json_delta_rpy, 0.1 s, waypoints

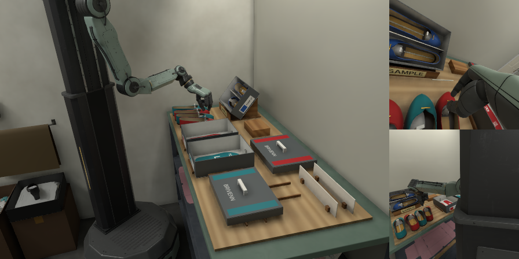R 244 516 118, 8 8 -99, 96 26 10, 4, tips 20 39 149, 21 73 150, 8 53 90, -13 48 80. Base. Camera 1367 -787 767, -62 66 -41, 75 66 -7

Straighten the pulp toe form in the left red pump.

{"arm": {"position": {"x": -0.5, "y": -3.8, "z": -5.9}, "rotation": {"roll": 0.2, "pitch": -2.7, "yaw": 1.9}, "grip": 0.03, "thumb": {"thumb_x": -0.2, "thumb_y": -0.3, "thumb_z": -0.4}, "index": {"index_x": 0.0, "index_y": 0.0, "index_z": -0.3}, "middle": {"middle_x": 0.2, "middle_y": 0.0, "middle_z": 0.0}, "ring": {"ring_x": 0.0, "ring_y": 0.4, "ring_z": -0.1}}}
